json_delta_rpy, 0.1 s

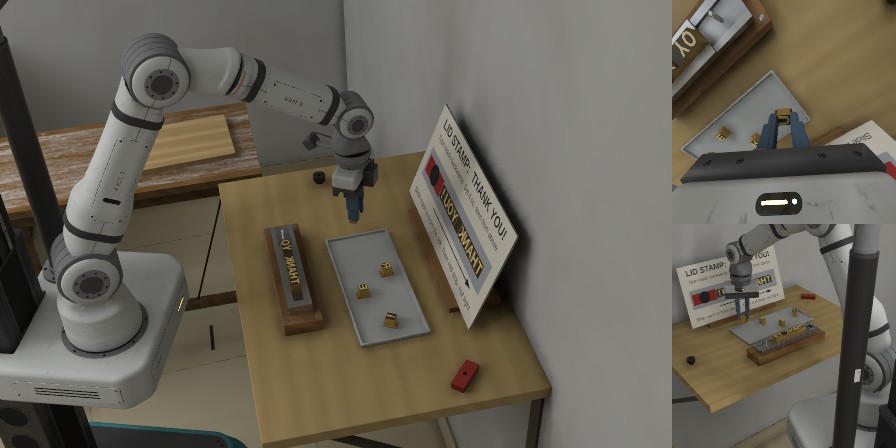R 519 242 88, 1 0 -100, 22 98 0, 17. Camera 725 -1154 1242, -13 75 -64, 99 13 -5

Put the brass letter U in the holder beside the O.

{"arm": {"position": {"x": -13.8, "y": -5.0, "z": 2.4}, "rotation": {"roll": -0.1, "pitch": 0.0, "yaw": 12.0}, "grip": 0.00}}
